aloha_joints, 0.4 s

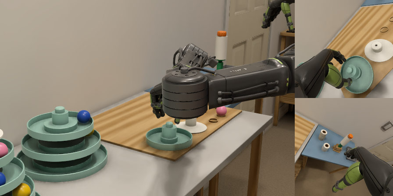R joints 95 63 -57 106 -103 97 -142, 477 -317 294, 0 0 -100, 100 0 0, 96, tips 15 -12 123, 21 106 124, 4 106 125, -13 107 122, -28 104 102. L joints 74 78 -74 131 57 -71 58, 421 291 91, -1 0 -100, -100 -1 1, 55, tips 15 -12 125, 24 -82 125, 7 -82 125, -10 -40 66, -21 -39 59. Torso joints 319. Base. Camera -483 1141 543, 73 -62 -30, -65 -76 1
[1.284, 1.358, -1.293, 2.288, 0.990, -1.243, 1.016, 0.58, 0.015, -0.012, 0.125, 0.024, -0.082, 0.125, 0.007, -0.082, 0.125, -0.010, -0.040, 0.066, -0.021, -0.039, 0.059, 1.653, 1.103, -1.001, 1.846, -1.791, 1.690, -2.482, 1.00, 0.015, -0.012, 0.123, 0.021, 0.106, 0.124, 0.004, 0.106, 0.125, -0.013, 0.107, 0.122, -0.028, 0.104, 0.102, 0.319, 0.000, 0.000, 0.000]

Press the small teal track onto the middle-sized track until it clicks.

[1.270, 1.354, -1.301, 2.287, 0.970, -1.233, 1.024, 0.58, 0.015, -0.012, 0.125, 0.024, -0.082, 0.125, 0.007, -0.082, 0.125, -0.010, -0.040, 0.066, -0.021, -0.039, 0.059, 1.653, 1.103, -1.001, 1.846, -1.791, 1.690, -2.482, 1.00, 0.015, -0.012, 0.123, 0.021, 0.106, 0.124, 0.004, 0.106, 0.125, -0.013, 0.107, 0.122, -0.028, 0.104, 0.102, 0.319, 0.000, 0.000, 0.000]
